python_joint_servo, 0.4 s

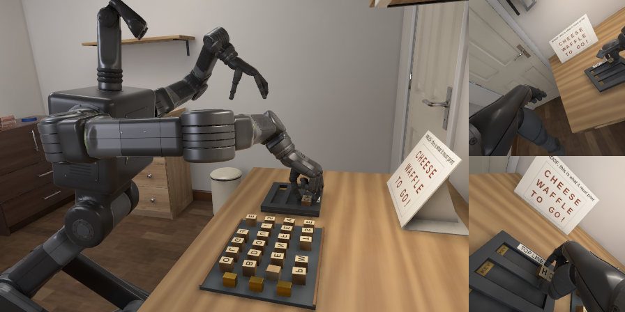R joints 102 14 -100 91 -125 80 -88, 575 -2 37, 0 0 -100, 98 -18 0, 16, tips 15 25 124, 15 68 125, 6 44 70, -10 41 61, -21 39 57. L joints 124 77 -71 124 92 -98 47, 390 320 282, 0 0 -100, -100 0 0, 96, tips 15 12 123, 21 -106 124, 4 -106 125, -13 -107 122, -28 -104 102. Torso joints 193. Base. Camera 508 -850 406, -14 95 -28, 99 14 -5
right.servo_j([1.773, 0.251, -1.738, 1.584, -2.181, 1.405, -1.529])
right.gripper.move(0.016)
right.move_thumb(0.015, 0.025, 0.124)
right.move_index(0.015, 0.068, 0.125)
right.move_middle(0.006, 0.044, 0.070)
right.move_ring(-0.010, 0.041, 0.061)
right.move_little(-0.021, 0.039, 0.057)
left.servo_j([2.162, 1.336, -1.231, 2.157, 1.610, -1.715, 0.815])
left.gripper.move(0.096)
left.move_thumb(0.015, 0.012, 0.123)
left.move_index(0.021, -0.106, 0.124)
left.move_middle(0.004, -0.106, 0.125)
left.move_ring(-0.013, -0.107, 0.122)
left.move_little(-0.028, -0.104, 0.102)
torso.move(0.193)
base.move(0.000, 0.000, 0.000)

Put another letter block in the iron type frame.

right.servo_j([1.795, 0.257, -1.723, 1.589, -2.158, 1.419, -1.544])
right.gripper.move(0.017)
right.move_index(0.015, 0.069, 0.125)
right.move_middle(0.007, 0.044, 0.073)
right.move_ring(-0.010, 0.041, 0.064)
right.move_little(-0.021, 0.039, 0.059)
